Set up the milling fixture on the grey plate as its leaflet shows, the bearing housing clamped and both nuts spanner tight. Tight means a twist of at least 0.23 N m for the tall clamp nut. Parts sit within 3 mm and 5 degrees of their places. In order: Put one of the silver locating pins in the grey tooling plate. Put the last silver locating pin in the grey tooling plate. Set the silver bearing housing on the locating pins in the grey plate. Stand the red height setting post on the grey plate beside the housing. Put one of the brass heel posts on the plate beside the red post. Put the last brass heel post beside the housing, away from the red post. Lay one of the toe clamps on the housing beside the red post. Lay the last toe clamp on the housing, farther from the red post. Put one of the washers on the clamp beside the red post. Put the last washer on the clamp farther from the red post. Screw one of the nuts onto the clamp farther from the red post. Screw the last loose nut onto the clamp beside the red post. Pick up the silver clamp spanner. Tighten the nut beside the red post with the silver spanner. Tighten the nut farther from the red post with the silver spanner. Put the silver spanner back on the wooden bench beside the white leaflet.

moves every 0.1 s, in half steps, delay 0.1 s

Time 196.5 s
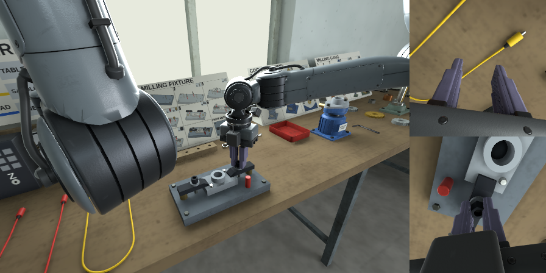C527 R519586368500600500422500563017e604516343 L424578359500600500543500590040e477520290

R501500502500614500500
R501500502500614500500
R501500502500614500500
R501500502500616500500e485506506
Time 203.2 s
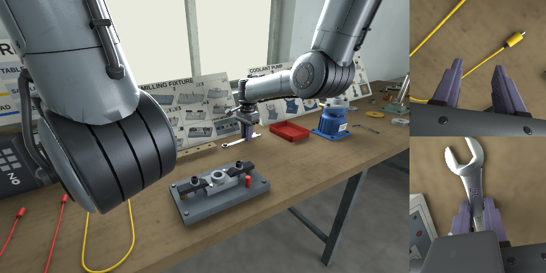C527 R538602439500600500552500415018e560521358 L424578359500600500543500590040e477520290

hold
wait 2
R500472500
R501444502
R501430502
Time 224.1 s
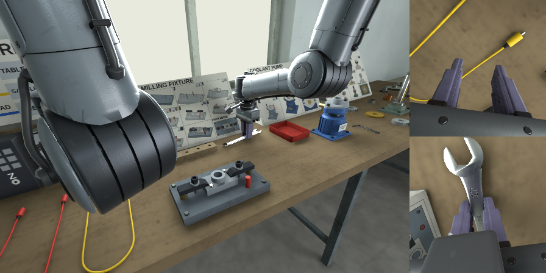C527 R538600439501600500552500414018e559521358 L424578359500600500543500590040e477520290

R498508501
R498508501
R500508500501498502500
R500508500
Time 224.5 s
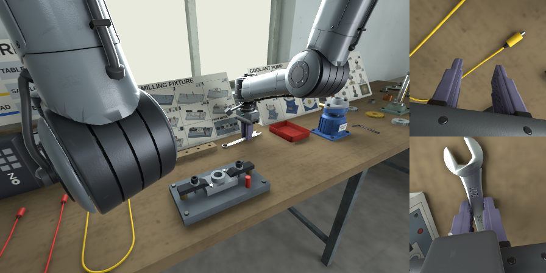C527 R538602439500600500552500415018e557521358 L424578359500600500543500590040e477520290

R500506500500500500500
hold
R500500500
hold
R500500500500500500514
R500500500500500500510
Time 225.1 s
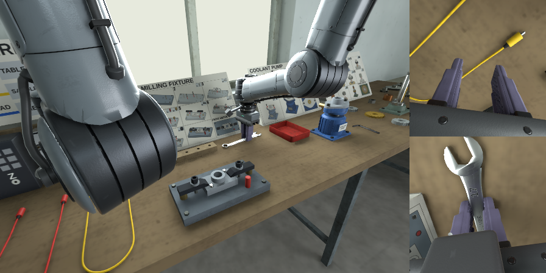C527 R538602439500600500552500415018e557521358 L424578359500600500543500590040e477520289

hold
hold
R500496500
R501476497
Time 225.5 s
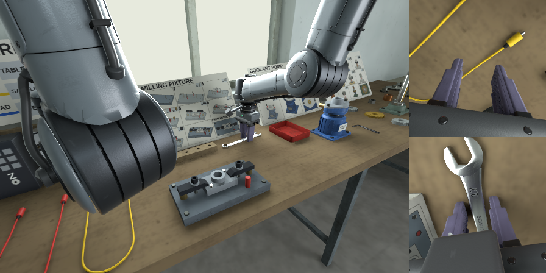C527 R538602439500600500552500415031e557521358 L424578359500600500543500590040e477520290

R504452495500500500532
R512432481
R517422467
R520424458
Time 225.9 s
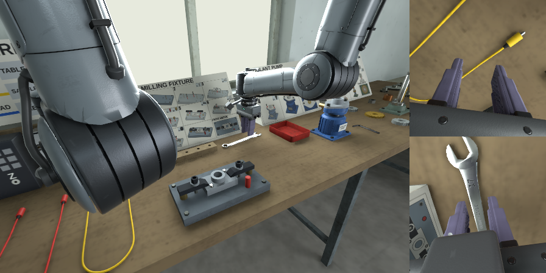C527 R540590436500600500552500415028e568522354 L424577359500600500543500590040e477520290

R519430461
R512444470
R508462479
R505482488
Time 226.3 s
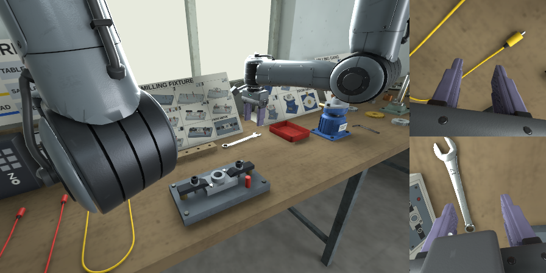C527 R543576429500600500552501415060e583522353 L424578359500600500543500590040e477520290

hold
hold
hold
hold
hold
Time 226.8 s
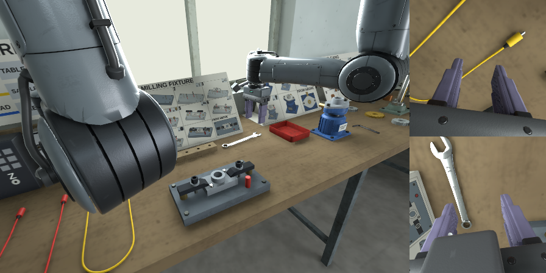C527 R543575428500600500552500415060e584522353 L424578359500600500543500590040e477520290

L517482509500482500500
L535462516500462500500
L551446523500448500500
L557436527500438500500
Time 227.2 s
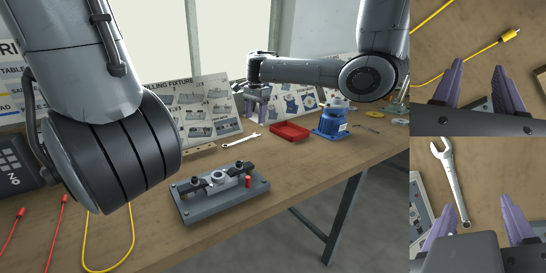C527 R543575428500600500552500415060e584522353 L429572361500600500525500597040e479520289

L561432529500436500500
L561434529500436500500
L558436528500436500500
L555440526499440498500
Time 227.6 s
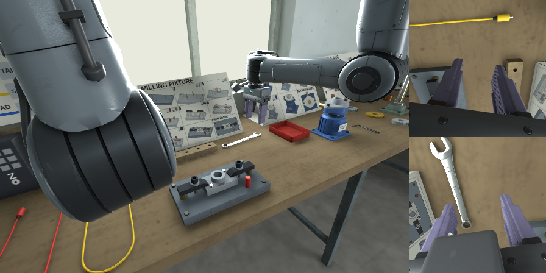C527 R543575428500600500552500415060e584522353 L444555368499600500470499595040e477520287

L542452520499454498500
L530468515500470500500
L514484508500484500500
hold
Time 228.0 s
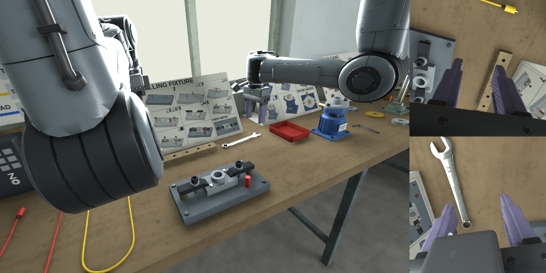C527 R543575428500600500552500415060e584522353 L451547372499600500447500585040e475521290

hold
hold
hold
hold
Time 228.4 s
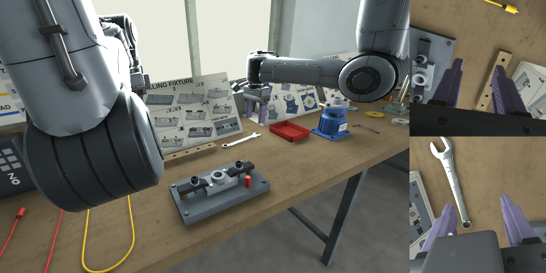C527 R543575428500600500552500415060e584522353 L451547372500600500447500585040e475521290

hold
hold
hold
hold
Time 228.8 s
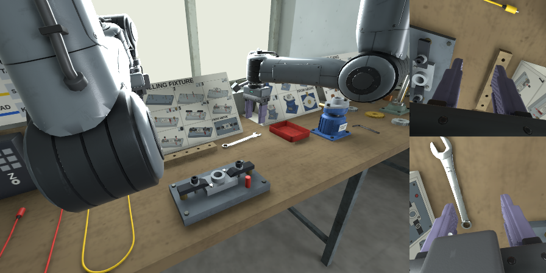C527 R543575428500600500552500415060e584522353 L451548372500600500447500585040e475521290

done
